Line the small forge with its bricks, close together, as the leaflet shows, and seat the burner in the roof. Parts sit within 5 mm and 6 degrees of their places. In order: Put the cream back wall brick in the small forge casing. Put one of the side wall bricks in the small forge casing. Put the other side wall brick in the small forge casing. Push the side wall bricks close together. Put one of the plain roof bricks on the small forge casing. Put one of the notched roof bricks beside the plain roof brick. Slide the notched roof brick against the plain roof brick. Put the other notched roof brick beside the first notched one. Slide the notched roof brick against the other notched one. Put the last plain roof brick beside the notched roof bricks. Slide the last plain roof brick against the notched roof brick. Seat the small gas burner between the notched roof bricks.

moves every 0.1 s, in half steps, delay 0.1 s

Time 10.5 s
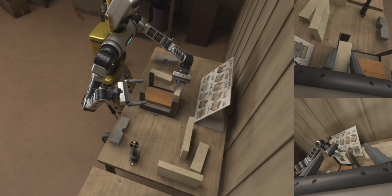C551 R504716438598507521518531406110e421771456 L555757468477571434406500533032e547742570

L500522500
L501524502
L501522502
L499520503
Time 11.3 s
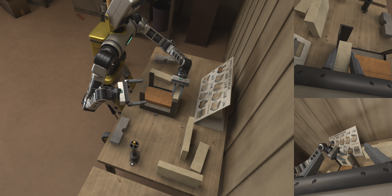C551 R504716438598507521518531406110e421771456 L554766469477571434406500533032e545746571

L500516500
L500512500
L502512499
hold
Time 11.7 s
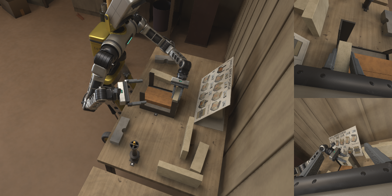C551 R504716438598507521518531406110e421771456 L554770469477571434406500533032e544748571

L500504500
hold
hold
L500500500500500500500
hold
hold
hold
L500498500
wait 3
L500500500500500500510
L500500500500500500506
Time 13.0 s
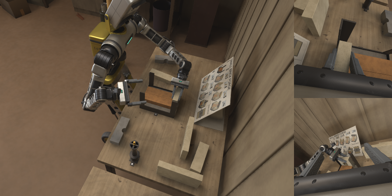C551 R504716438598507521518531406110e421771456 L554770469477571434406500533032e543748571

hold
hold
R502496499 L500498500
R506482500504498500500 L498484501
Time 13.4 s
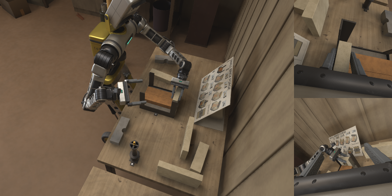C551 R504716438598507521518531406110e421771456 L554770469477571434406500533038e543748571

R513462501512496502496 L499468503500500500509
R524436501521492504500 L503448507
R536420503528490506496 L511436517500498500505
R545424506531488507500 L530436537498494501500
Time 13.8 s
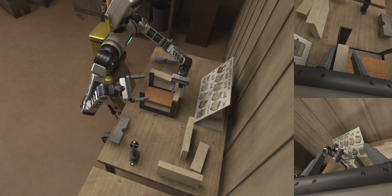C551 R508706438596507526521542411102e423766445 L555761470477571433406500533052e545746571

R551438510532486509497 L549442558498488501500
R553448515532484511500 L559456573496484501500
R554454517530484511497 L561468581496480501500
R556462523529482514500 L558478586496478501500
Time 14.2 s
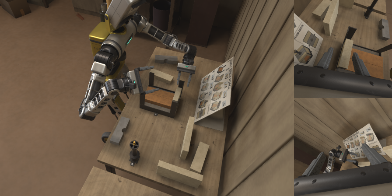C551 R519693440592507538526563427096e427750427 L565750483483569430403500523052e549742580

R559470528528482517496 L557484589496478501500e500500582
R558478533526482517500 L556490592496476501500
R555484536525484518497 L552492587496478501500
R542490529517488515500e501408476 L537496565498484501500
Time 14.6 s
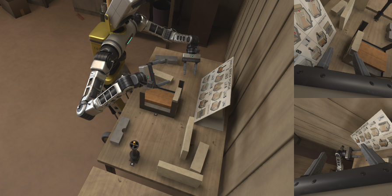C551 R532687447585510552525580445089e431732416 L577747503496567426400500506052e549743598

R528496521511490511500 L524498544500488500500
R522498517507492508500 L519500536499490498500
R520498513507494508500 L520500535499492498500
R523498514508494510496 L521500537498492501500
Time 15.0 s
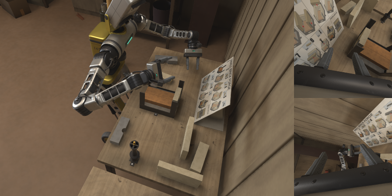C551 R538685451580512558521586453090e431715412 L583747513503566425400501496052e546743607

R535502527513490516500 L529498557498486501500
R548504545514484524496 L542500582498480501500
R554506558511482528500 L549500597498476501500
R552512561510482530497 L550500598497476499500
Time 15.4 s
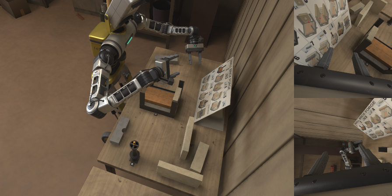C551 R546686459572518567512592463082e447719411 L590746528512565425401500484052e543743617

R548518560507484534500 L549498597499476498500
R544524560505486535496 L551498596500476500500
R538530558501488534500 L550496592500478500500e478478548
R535534555499490535496 L545494585500480500500
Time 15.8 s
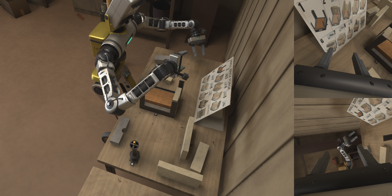C551 R557690472557531576492594468075e469719414 L601746549525565428406500467052e537741629

R532538552494492535500 L535492566500484500500
R528544549493492535497 L524496544500488500500
R526548543490494534500 L513496523
R521552537486496534496
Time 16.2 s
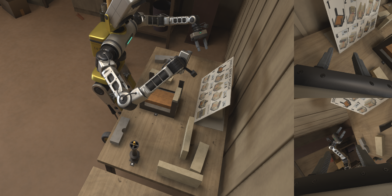C551 R563699483541548577470587462068e483715420 L608744562533564431410500457052e534737636

R516554530484500535500
R514556524483502533497
R514558518480504530500
R513560510477506529497
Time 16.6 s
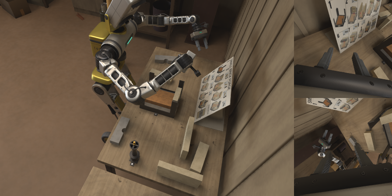C551 R567711490527566570450572452061e493711426 L608744562533564431410500457052e534737636

R510558503477508529500
R509560494476510527500
R508558488473512524500
R506556483472512522500
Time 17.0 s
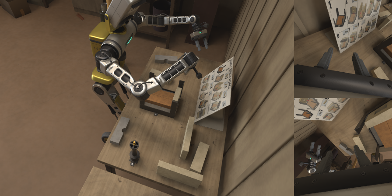C551 R569725490516582555433550445058e499708432 L608744562533564431410500457052e534737636

R506554476472514522500
R505552470471516520500
R505548464472516516500
R505544459471518514500
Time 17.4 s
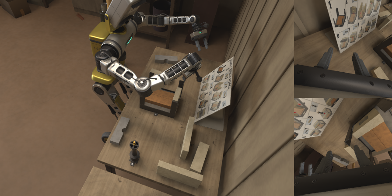C551 R570736484507593535421527445058e503706436 L608744562533564431410500457052e534737636

R505542453471518514500
R506540450470520512500
R504536447470520510500
R504530445470520510500
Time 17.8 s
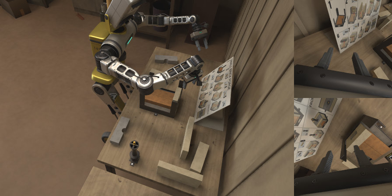C551 R571745474501599514412508453058e505705438 L608744562533564431410500457052e534737636

R504526440469522508500
R505522438470522506500
R503518436469522504500
R503514436469522504500
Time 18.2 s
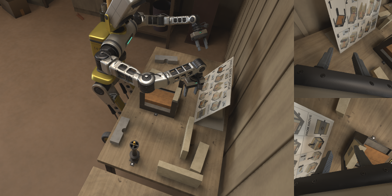C551 R572751461496600491405493468058e507703441 L608744562533564431410500457052e534737636

R502510435470522501500
R502508435470524499500
R499504434470524499500
R499500434471522499500
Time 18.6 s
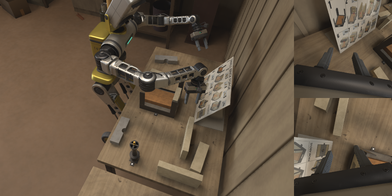C551 R573753446492595470402488488058e508703442 L608744562533564431410500457052e534737636

R498498432471522497500
R497496432470524495500
R497494432470524495500
R495494433470522495500
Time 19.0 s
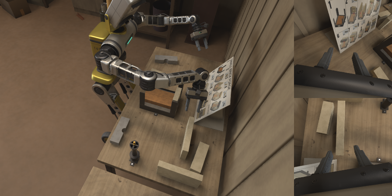C551 R572752432487587452401490508058e509702443 L608744562533564431410500457052e534737636

R494496438472522494500
R493498445474520493500
R494498457479516496500
R496500469486510497500
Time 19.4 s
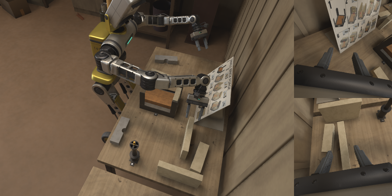C551 R571751419482576437403498525058e510703444 L608744562533564431410500457052e534737636

R498500484493506499500
R499500496497502499500
hold
hold
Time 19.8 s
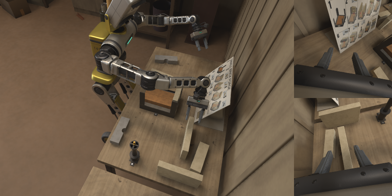C551 R571751416481573435404500528058e510704445 L608744562533564431410500457052e534737636

R500514494
R497532486
R494554479
R491566473
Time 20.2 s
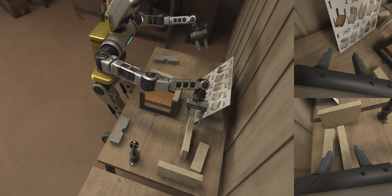C551 R570756414481573435404500528058e510705445 L608744562533564431410500457052e534737636

R491568473
R492560475500498500493
R494550481
R496540484500500500488
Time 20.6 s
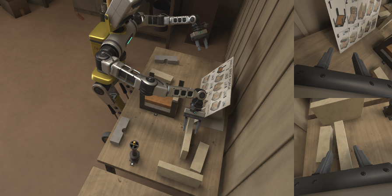C551 R569770408481573434404500528050e509712443 L608744562533564431410500457052e534737636

R497530488
R498524490
R498514494
R499506498
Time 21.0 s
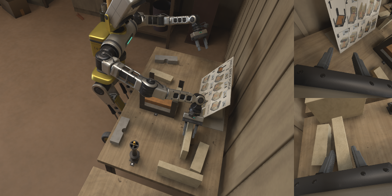C551 R568776406481573434404500528044e509717444 L608744562533564431410500457052e534737636

hold
hold
R500500500500500500460
R500500500500500500460
R500500500500500500468
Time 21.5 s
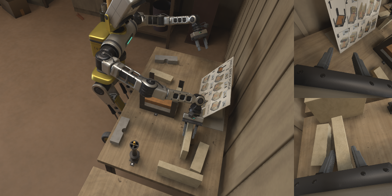C551 R568776406481573434404500528032e509717444 L608744562533564431410500457052e534737636

hold
R500498500
R500486500
R500470500
R503442501
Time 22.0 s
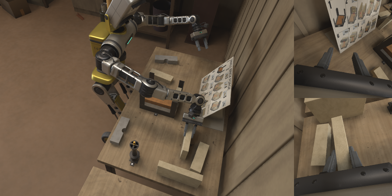C551 R568776406481573435404499528032e509717444 L608744562533565431410500457052e534737636

R507420508499496498500
R523410519499486498500
R533406530500478500500
R534412542500470500500
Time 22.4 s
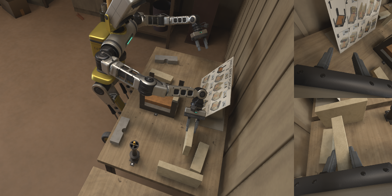C551 R570762407484573434403500523032e507709441 L608744562533565431410500457052e534737636

R529420546500466500500
R521430548500464500500
R516436550500464500500
R509444555498464501500
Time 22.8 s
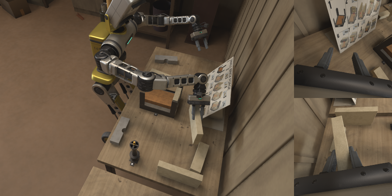C551 R576745417501573432400500499032e505699439 L608744562533564431410500457052e534737636

R503450557499466498500
R496456560500466500500
R492460561500464500500
R486466566500464500500
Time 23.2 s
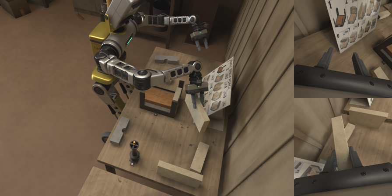C551 R577734429519573435404500472032e501692435 L608744562533565431410500457052e534737636

R480470568500466500500e477476486
R475474572500466500500e478478487
R470476577500464500500e478480487
R465480579500464500500
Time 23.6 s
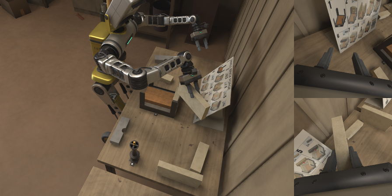C551 R573728443536573442415500447032e496688432 L608744562533564431410500457052e534737636

R457484582500466500500
R453488588500466500500
R448492590500466500500
R442496592500466500500
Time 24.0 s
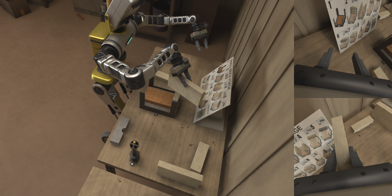C551 R564725461551573454432500426032e492685430 L608744562533564431410500457052e534737636

R440500593501468502500
R440502593501470502500e511484517
R442506592500472500500e520486524
R447510588502476499500e529488534
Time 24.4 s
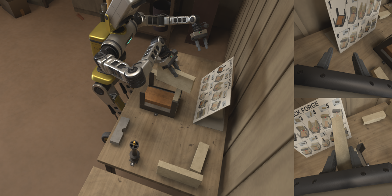C551 R551725481560573467453500412032e493683431 L608744562533565431410500457052e534737636

R457516582502482499500e535490540
R477518561500488500500e533494539
R492518540
R500510517501498502500
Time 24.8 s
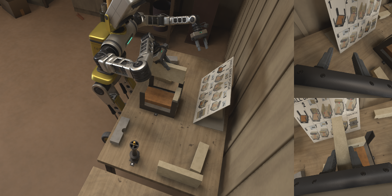C551 R542729498565573476466500406032e500681439 L608744562533565431410500457052e534737636

hold
hold
hold
R499512503
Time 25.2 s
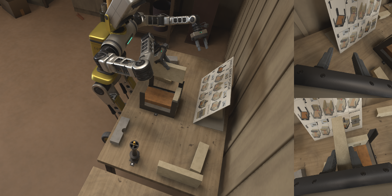C551 R542730500564573477467500406032e501681441 L608744562533565431410500457052e534737636

R501528502
R504538505
R507536508
R507528506
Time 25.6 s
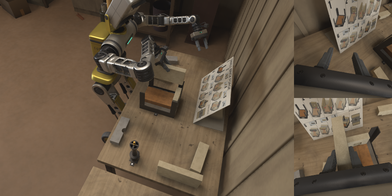C551 R543736500564573477467500406032e503684441 L608744562533565431410500457052e534737636

R503520503
R501516502
R501516502501500497500
R501520502
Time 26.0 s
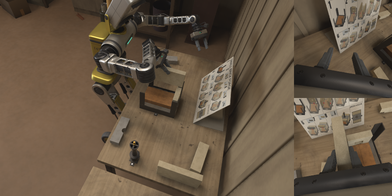C551 R544742501564573477467499406032e505688443 L608744562533564431410500457052e534737636

R501524502
R501536502
R503548501e509524507
R503554501e510528504
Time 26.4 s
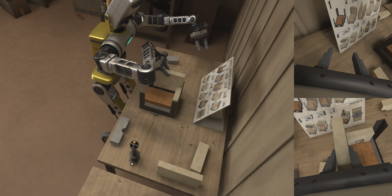C551 R544748501564573477467500406032e507691443 L608744562533564431410500457052e534737636

R503552501e510530503
R503542501e508524503
R503528501e504516505
R503520501
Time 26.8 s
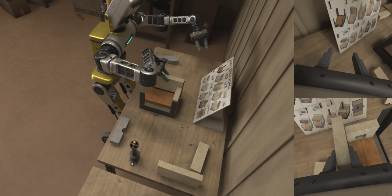C551 R544759501565573477467500406032e509697444 L608744562533564431410500457052e534737636

R503518501
R503518501
R503518501
R503518501
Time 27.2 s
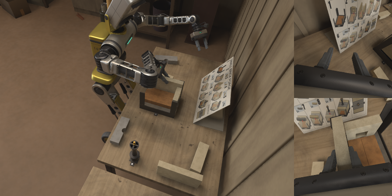C551 R544763501565573477467500406032e510700445 L608744562533564431410500457052e534737636

R503516501
R502514499
R500512500
R500506500
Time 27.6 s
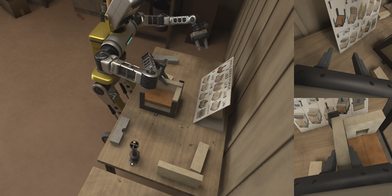C551 R544767501565573477467500406032e510703445 L608744562533564431410500457052e534737636

hold
hold
R500498500
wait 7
R500500500500500500510
R500500500500500500506
